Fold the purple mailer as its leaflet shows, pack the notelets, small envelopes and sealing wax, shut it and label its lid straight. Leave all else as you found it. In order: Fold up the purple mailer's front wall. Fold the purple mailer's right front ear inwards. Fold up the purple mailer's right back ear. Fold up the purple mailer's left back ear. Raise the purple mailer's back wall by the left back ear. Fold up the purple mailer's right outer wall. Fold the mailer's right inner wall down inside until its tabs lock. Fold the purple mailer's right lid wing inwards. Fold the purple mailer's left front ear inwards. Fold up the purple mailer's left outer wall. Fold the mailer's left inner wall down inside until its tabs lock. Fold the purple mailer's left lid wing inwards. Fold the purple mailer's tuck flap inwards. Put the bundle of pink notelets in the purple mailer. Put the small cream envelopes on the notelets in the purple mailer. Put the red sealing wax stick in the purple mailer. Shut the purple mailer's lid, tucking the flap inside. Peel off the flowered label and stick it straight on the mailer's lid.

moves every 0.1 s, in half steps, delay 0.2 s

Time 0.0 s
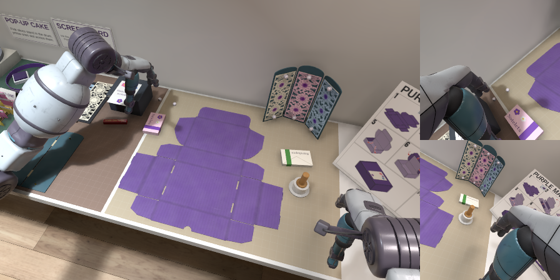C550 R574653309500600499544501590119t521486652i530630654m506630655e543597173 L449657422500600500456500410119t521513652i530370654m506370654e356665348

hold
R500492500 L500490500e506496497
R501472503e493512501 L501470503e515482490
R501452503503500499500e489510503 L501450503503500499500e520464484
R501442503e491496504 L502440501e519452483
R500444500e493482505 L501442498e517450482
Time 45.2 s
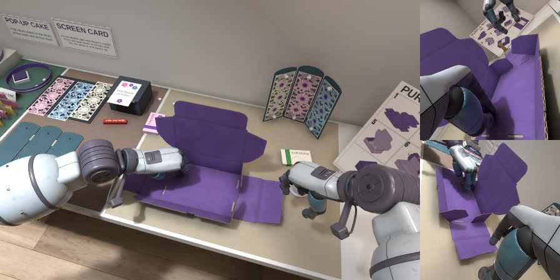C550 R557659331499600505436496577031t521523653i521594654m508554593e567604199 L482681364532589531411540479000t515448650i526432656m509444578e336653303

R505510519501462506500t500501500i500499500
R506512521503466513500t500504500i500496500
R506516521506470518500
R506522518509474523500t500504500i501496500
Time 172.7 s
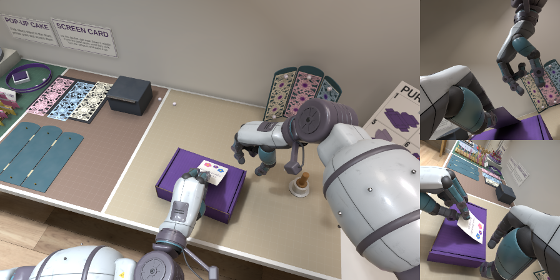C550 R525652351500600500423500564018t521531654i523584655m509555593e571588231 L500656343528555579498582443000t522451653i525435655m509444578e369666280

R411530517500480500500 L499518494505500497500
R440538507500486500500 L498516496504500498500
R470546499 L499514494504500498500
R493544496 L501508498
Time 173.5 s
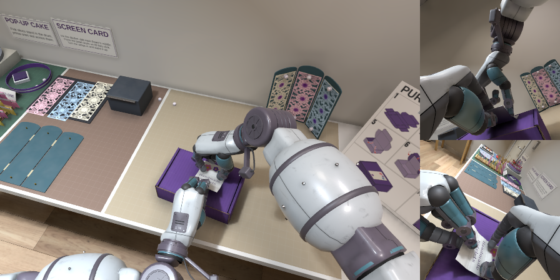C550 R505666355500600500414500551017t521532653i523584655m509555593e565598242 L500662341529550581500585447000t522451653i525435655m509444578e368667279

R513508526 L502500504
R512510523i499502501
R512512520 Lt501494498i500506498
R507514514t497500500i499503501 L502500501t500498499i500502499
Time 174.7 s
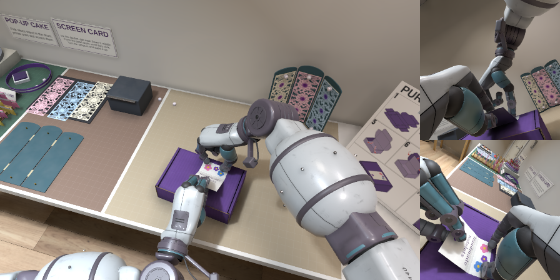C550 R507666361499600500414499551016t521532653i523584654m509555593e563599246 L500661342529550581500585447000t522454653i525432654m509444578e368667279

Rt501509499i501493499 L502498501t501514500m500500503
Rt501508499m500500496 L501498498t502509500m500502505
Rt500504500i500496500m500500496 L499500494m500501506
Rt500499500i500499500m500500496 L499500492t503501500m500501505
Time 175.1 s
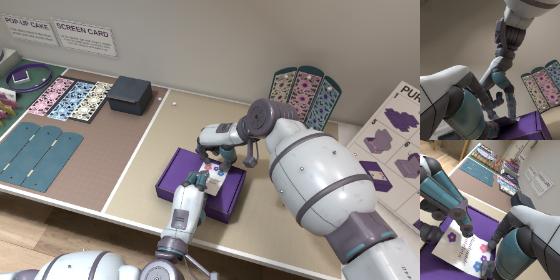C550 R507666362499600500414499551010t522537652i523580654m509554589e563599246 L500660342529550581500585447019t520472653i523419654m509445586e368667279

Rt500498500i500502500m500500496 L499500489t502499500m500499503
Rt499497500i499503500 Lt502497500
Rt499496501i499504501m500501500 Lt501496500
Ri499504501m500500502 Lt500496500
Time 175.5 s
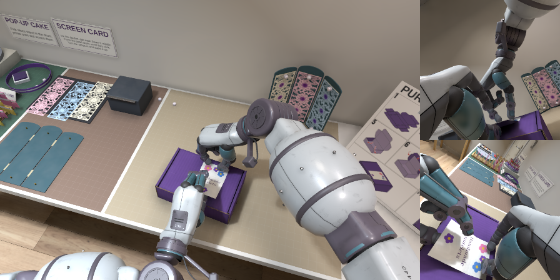C550 R507666362499600500414499551007t523538652i524578653m509554584e563599246 L499660341529550582500585448021t522473653i523418654m509446592e368667279

Rt499496501i499504501m500500503 Lt500496500
Rm500500504 Lt499497500
Ri499505501 Lt499497500
Rm500500503 Lt498503500i499496500
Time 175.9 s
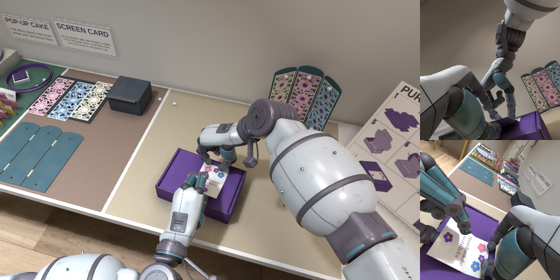C550 R507666362500600500414500551009t522537652i524579653m509554586e563599246 L499660341529550581500585447017t523469653i523418654m509446592e368667278

R503516500t499495501 L500498503t498504500
Rm500500502 L501496506t498505500
R502518501 L502496507t498503500
L503498505e502496510
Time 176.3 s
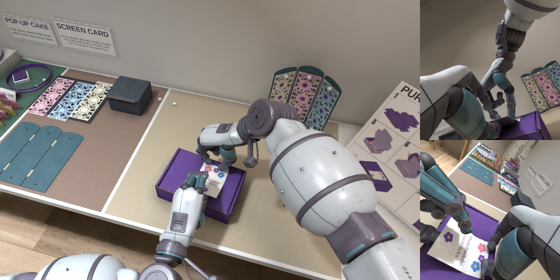C550 R507666362500600500414500551009t522537652i524579653m509554590e563599246 L499660341529550581500585447020t522471653i522415654m509446592e368667278

hold
hold
L500502503
Rm500500501 Lt499499499
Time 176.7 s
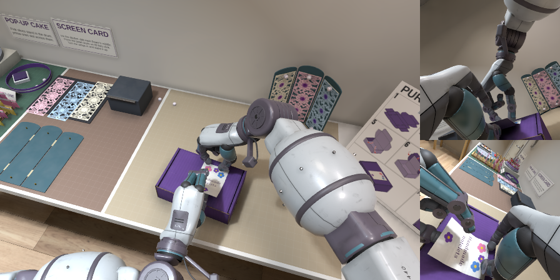C550 R507666362500600500414500551009t522537652i524579653m509554590e563599247 L500659341529550581500585447023t521473653i522414654m509446592e368666280

hold
Lt500498500
L502502504
L503502505
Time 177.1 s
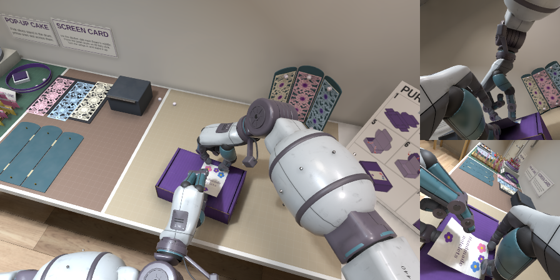C550 R507666362500600500414500551009t522537652i524578653m509554591e563599247 L499659341529550581500585447022t521472653i522414654m509446592e368666280

Lt501499500
hold
hold
L498500499
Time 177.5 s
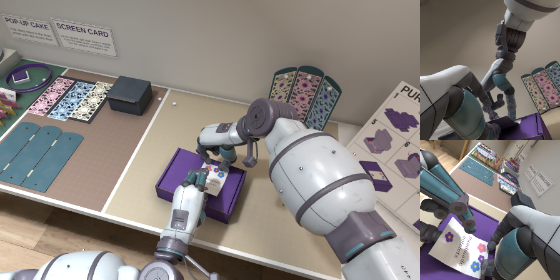C550 R507666362500600500414500551009t522537652i524578653m509554591e563599247 L500659342529550581500585447020t521471653i522414654m509446592e368666280

L498502496
L498502496
L498502496
L499502494
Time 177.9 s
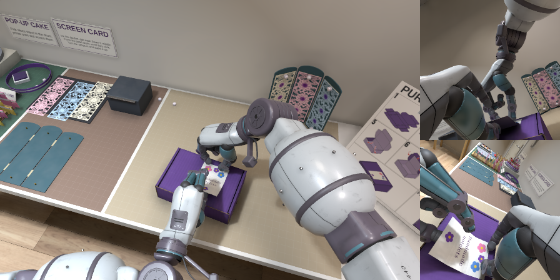C550 R507666362500600500414500551009t522537652i524578653m509554591e563599247 L499659341529550581500585447020t522471653i522414654m509446592e368667279

L499502494
hold
hold
L500504503
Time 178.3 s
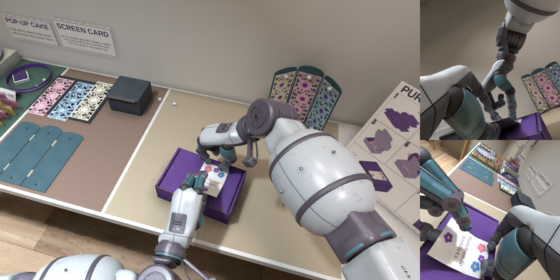C550 R507666362500600500414500551009t522537652i524579653m509554591e563599247 L499659339529550581500585447020t522471653i522414654m509446592e367667279

hold
hold
hold
L498500493
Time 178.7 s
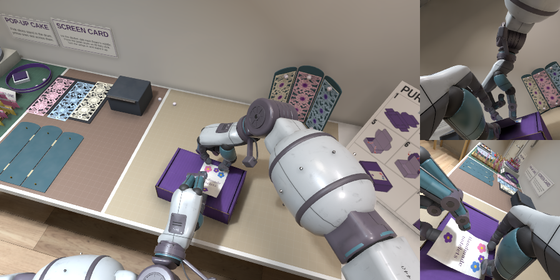C550 R507666362500600500414500551009t522537652i524578653m509554591e563599247 L499659339529550581500585447020t522471653i522414654m509446592e367667279

L492498481
L487498469
L485498465500500503500t500499500i500501500
L492498478498506509500t500496500i501504500e480500502
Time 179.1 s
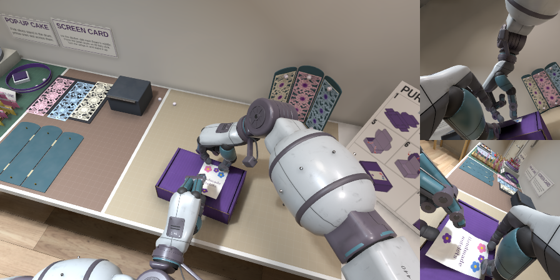C550 R507666362500600500414500551009t522537652i524579653m509554591e563599247 L496658334529550581500585447020t522471653i522414654m509446592e365668276

L500498500496512515500t500492500i501507500
R501518498 L506496515494518521500t500490500i501510500
L509498520489518522500t500490500i501511500
L517498540488514518500i501506500
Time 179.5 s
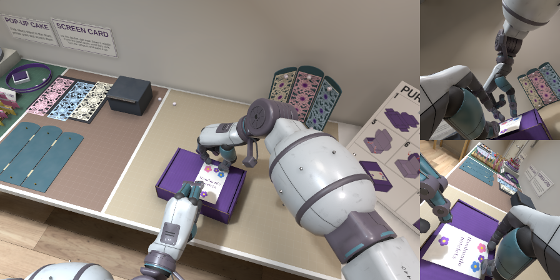C550 R507666362500600500414500551009t522537652i524579653m509554591e563599247 L496658333530555578488583446010t522464653i523420655m509446592e361667279

L527502558486510514500t500498499i500503499e514482543
L532506575484506510500t500501500i500500501e527478546
L533508579482502506500t500499500i500502500e534480541
L526516563486500504500i500502501e530484527
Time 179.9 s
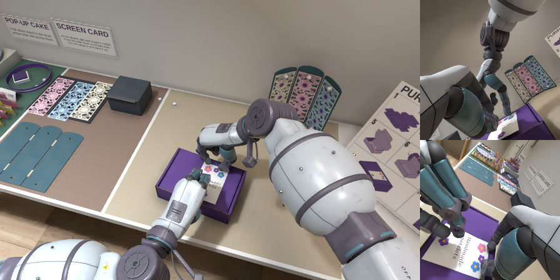C550 R507666362500600500414500551009t522536652i524579653m509554591e563599246 L501659344528566570474575439002t522458652i524427654m509446592e363664287

L517524542t499497501
L509528520497500500500t500499500i501503500
L502528504t500495499i501507498m500500498
L495518488t500498500i500500499m500500501
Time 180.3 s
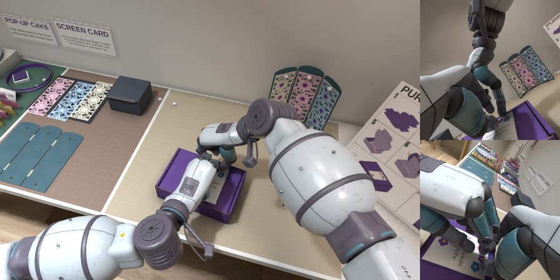C550 R507666362500600500414500551009t522536652i524579653m509554591e563599246 L505663353527571565473571435000t521457653i524429655m509446592e368661291

L491512477
L487506469t499504502i499496501e485508487
L485506465t499507502i500499501e485508487
L485506465t499508502e484510485
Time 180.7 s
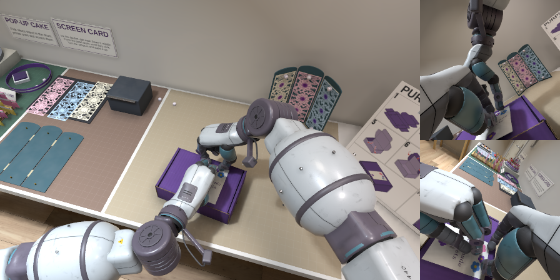C550 R507666362500600500414500551009t522536652i524579653m509554591e563599246 L502665348527570565473571435000t522449652i524429655m509446593e366663288

L485508465t499510502e485510480
L487508466t499510503e485510480
L487502469t500510503e487508484
L490488474t500510503e493506489
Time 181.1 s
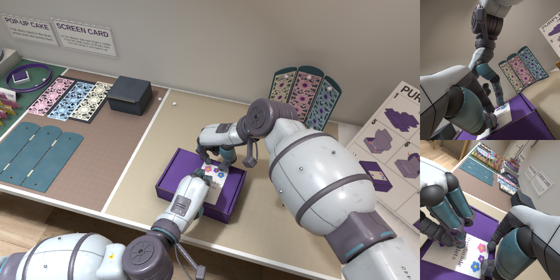C550 R507666362500600500414500551009t522536652i524579653m509554591e563599246 L500665341527570566473571435000t521451652i524429655m509446593e362665284

L493476484t500510502e498502496
L498480493
Lt500497499
Lt500494499
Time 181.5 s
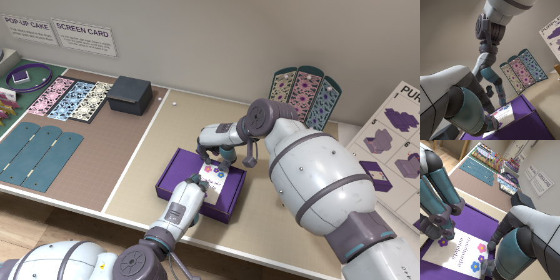C550 R507666362500600500414500551009t522536652i524579653m509554591e563599246 L498661337527571565473571435003t521461655i524429655m509446593e361665283

L502502501t500494499
hold
hold
hold
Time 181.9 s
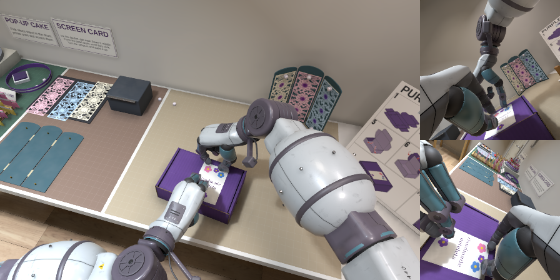C550 R507666362500600500414500551009t522536652i524579653m509554591e563599246 L498661336527571565473571435000t521455654i524429655m509446593e362666283

L502502501
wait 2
R503502500t499494501i499507502 L502496501t500502500i500497500
R503488500t499486502i498515502m499500501 L502490501t500505500i499494500
R503472500t499479501i498522501 L500480503t500509500i499491500
R503458497t500480500i499520500m500500501 L497474500t500511500i498489500
R510448490500502500500m500500501 L489472501t500512499i498489499
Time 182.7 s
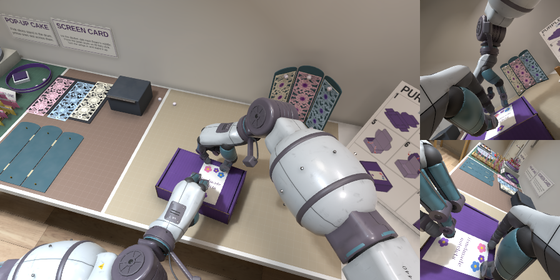C550 R507665362500600500414500551023t521528654i522589655m509554592e564598246 L498659337527571565473571435002t521458654i524425655m509446593e362666283

R524446481500504500500 L478476505t500512499i498489499e485494511
R545456470500508500500 L468480510t500512500i499489500e473494514
R559470460499510502500 L466482511t500511500i499489500e468496510
R565480455499512502500 L464486509t500511500i499489500e468498507
